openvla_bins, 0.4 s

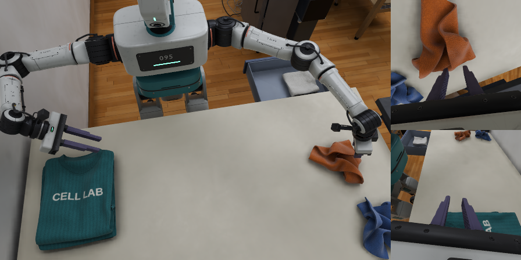R -351 50 969, 78 29 56, 0 89 -46, 32. L 630 77 1070, 37 40 84, 13 -92 38, 39. Base. Camera 1871, -2 -46 -89

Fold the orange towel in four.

128 128 128 128 128 128 64 128 129 130 129 130 130 78 128 128 128
